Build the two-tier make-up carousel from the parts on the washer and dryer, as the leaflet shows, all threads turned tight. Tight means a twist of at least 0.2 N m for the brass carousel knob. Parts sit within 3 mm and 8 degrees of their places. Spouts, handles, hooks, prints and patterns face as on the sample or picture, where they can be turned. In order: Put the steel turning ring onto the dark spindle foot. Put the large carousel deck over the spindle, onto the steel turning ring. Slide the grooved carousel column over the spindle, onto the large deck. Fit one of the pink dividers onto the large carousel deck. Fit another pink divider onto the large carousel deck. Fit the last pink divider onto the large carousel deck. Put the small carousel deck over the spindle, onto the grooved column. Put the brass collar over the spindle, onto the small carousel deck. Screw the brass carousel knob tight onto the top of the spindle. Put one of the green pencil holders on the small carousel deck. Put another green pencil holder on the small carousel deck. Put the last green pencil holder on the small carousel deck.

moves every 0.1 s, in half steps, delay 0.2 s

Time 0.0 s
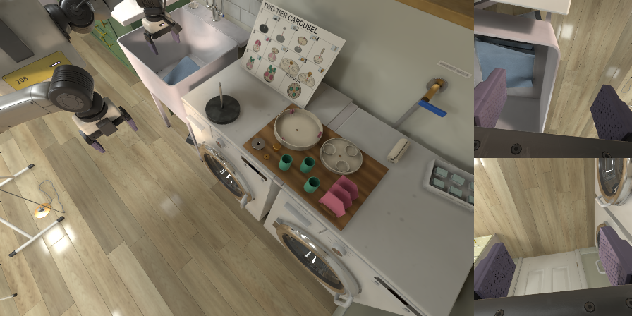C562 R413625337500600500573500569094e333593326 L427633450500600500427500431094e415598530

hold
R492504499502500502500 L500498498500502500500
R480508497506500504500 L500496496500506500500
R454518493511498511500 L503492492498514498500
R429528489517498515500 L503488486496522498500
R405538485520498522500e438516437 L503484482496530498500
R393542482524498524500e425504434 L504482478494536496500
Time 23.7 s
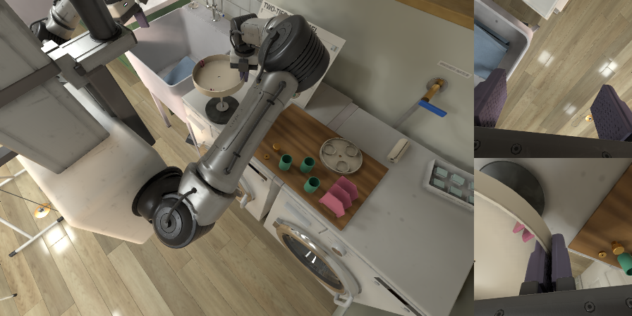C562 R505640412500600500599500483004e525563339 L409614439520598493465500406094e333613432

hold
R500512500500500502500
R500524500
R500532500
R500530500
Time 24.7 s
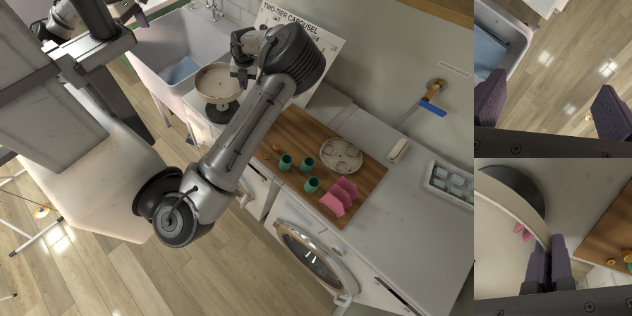C562 R505652412500600500598500481004e527569342 L409614439520598493465500406094e333613432

R500578500
R500590500e517568517
R500586502502500502500e517570515
R500574500e511558513
R500556500e509548509
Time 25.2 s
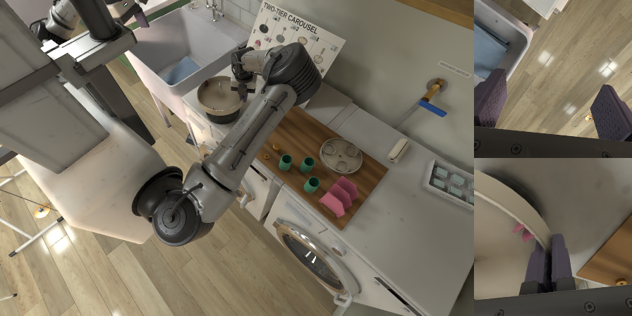C562 R505671412500600500598500481004e530584346 L409614439520598493465500406094e333613432

R500538500e512544505
R500522500e512532499
R500508500
hold
R500500500
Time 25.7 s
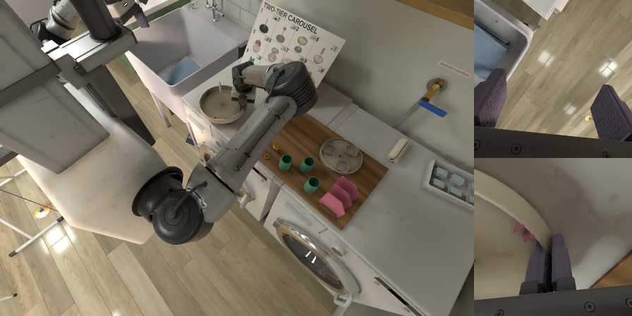C562 R505681412499600500598501481004e532593347 L409614439520598493465500406094e333613432

hold
R500502500500500500514
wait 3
R500500500
hold
R500496500
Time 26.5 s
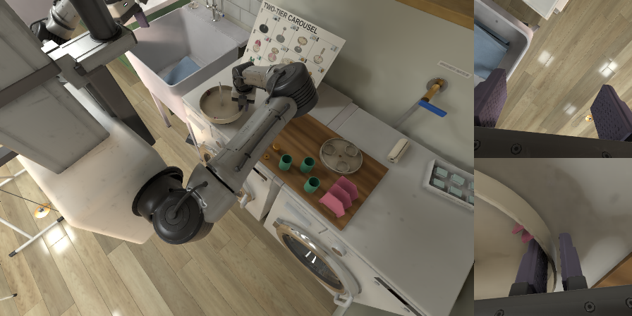C562 R505681412499600500598501481018e532593347 L409614439520598493465500406094e333613432

R500486500
R502470500
R512448499506504498500
R527430492512510497500
R556434480518514495500
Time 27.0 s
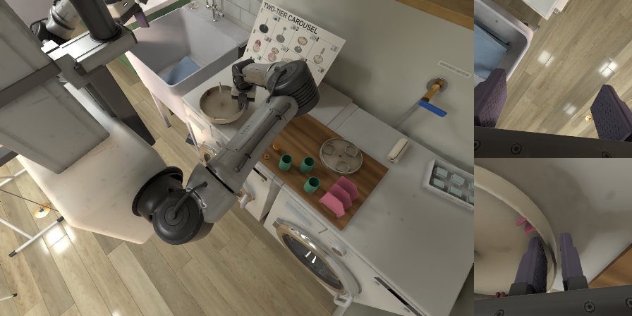C562 R506675412500600502598501481018e533589345 L409614439520598493465500406094e333613432

R585448468518514495500
R603470461516512495500e562482420
R607484458514510495540e566504415
R609498458512510495540e566526415
R610504456512508495540e563534412
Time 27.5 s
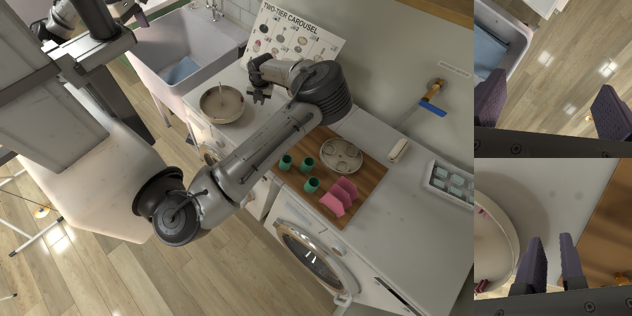C562 R526664404505599517595500470018e546581327 L409614439520598493465500406094e333613432

R612506456512510495538e550524417
R609506458514510495500e542520421
R609506458514510495500e540534419
R612506456514510495500e536538420
R612506456513512493500
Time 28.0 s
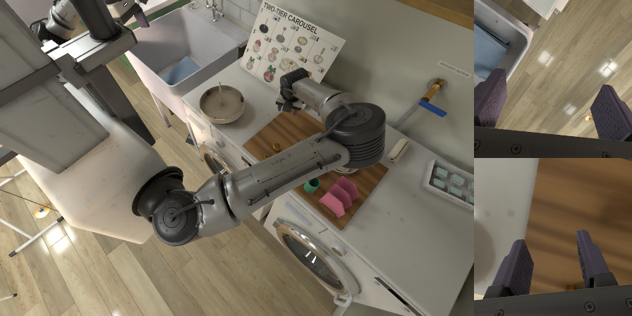C562 R554665393511596528593500462059e559588306 L409614439520598493465500406094e333613432

R611504458515510493500
R611504458515510493500
R612506456513510493500
R609506458513510491500e509520453
R609504458513510491500e507518458
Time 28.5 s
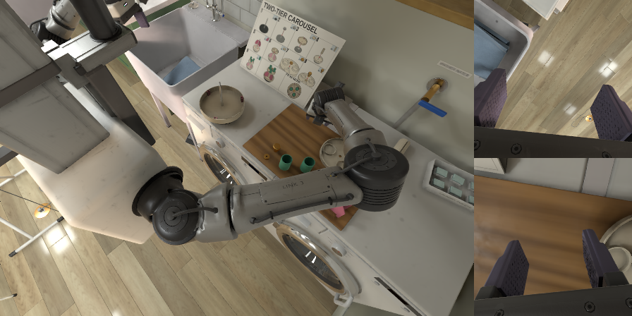C562 R583666382519591537589500454061e564595289 L409614439520598493465500406094e333613432

R612504456515512491500e505516460
R612506456513512493500
R610506456513510493500
R609504458513510491500
R612504456513510491500
